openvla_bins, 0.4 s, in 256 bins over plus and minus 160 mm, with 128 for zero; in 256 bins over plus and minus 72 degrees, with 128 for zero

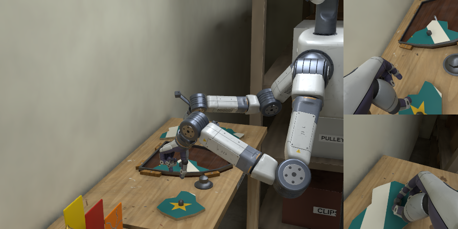R 53 62 2129, -44 77 46, 37 -32 87, 5, tips 16 32 125, 16 61 126, 6 44 68, -10 41 60, -22 40 55. L 16 191 1528, -1 95 30, 60 25 -76, 28, tips 15 -17 124, 15 -76 125, 6 -44 74, -10 -40 66, -22 -39 59. Camera 791, -3 -94 -33

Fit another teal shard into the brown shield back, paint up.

128 128 128 128 128 128 0 128 128 128 128 128 128 128 128 128 128 128 128 128 128 128 133 143 112 122 162 157 73 128 128 128 128 128 128 128 128 128 128 128 128 128 128 128
